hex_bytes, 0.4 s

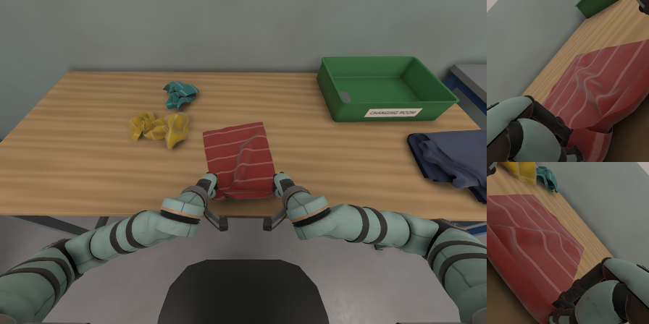R 98 499 228, -2 98 18, -13 -18 97, 0, tips 14 31 106, 18 43 106, 5 41 106. L -87 500 227, 3 98 18, -14 18 -97, 0, tips 14 -31 105, 19 -42 106, 5 -42 105. Base. Head 0 48. Camera 534, 0 84 55, 100 0 0

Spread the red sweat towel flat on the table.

81B7B87846F58137F4FFF80080080080080080080080080081F83578F9217F2800FFF800800800800800800800800800800800800800800
